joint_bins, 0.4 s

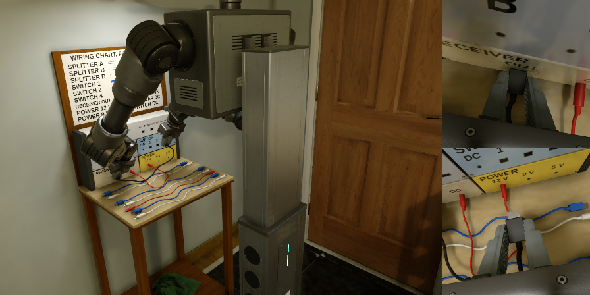R joints 26 11 -43 102 -50 -87 -86, 533 -78 165, 57 0 -82, 0 -100 0, 20. L joints 36 14 -61 65 -12 -53 -109, 638 127 40, 57 0 -82, 0 -100 0, 20. Torso joints 922. Base. Camera -638 748 656, 66 -67 -35, -72 -70 -3

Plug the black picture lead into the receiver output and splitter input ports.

128 128 128 128 128 128 128 0 128 128 128 129 128 128 128 71 128 128 128 128
